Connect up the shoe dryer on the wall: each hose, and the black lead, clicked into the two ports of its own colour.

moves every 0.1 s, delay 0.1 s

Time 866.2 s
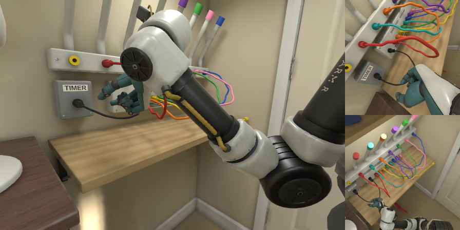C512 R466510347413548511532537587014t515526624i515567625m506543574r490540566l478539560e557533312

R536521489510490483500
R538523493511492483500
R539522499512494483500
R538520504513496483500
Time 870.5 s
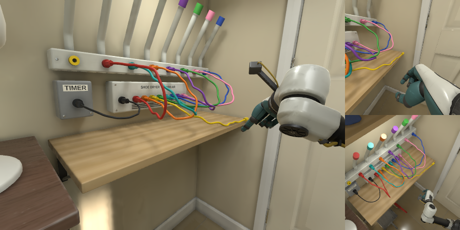C512 R561528376464580548561481577014t515526624i515567625m506543574r490540566l478539560e631527305

R502502517498493487500
R504505522498492483500
R507507524498492481500
R510509526499494479500
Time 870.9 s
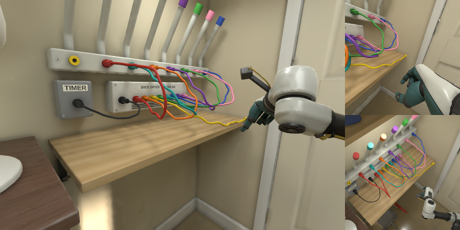C512 R564531384478588542548472583014t515526624i515567625m506543574r490540566l478539560e637518320

R513510528499495479500
R517513531499496479500
R520514533499496479500
R524515535500497479500
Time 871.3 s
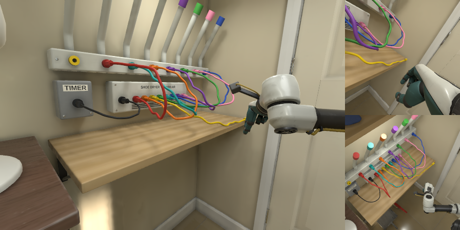C512 R571536394497591540536463586014t515526624i515567625m506543574r490540566l478539560e641506333

R527515536500498478500
R529514538500498478500
R532513539499498478500
R533510540499498479500
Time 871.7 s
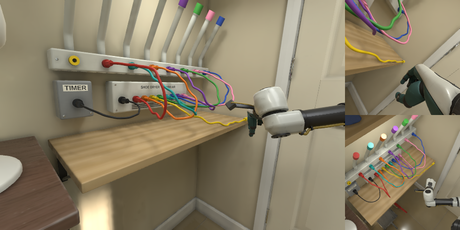C512 R584543410525589539520456587014t515526624i515567625m506543574r490540566l478539560e642496341

R534508539498498479500
R534505539497497479500
R534502538496497479500
R531499536495495480500
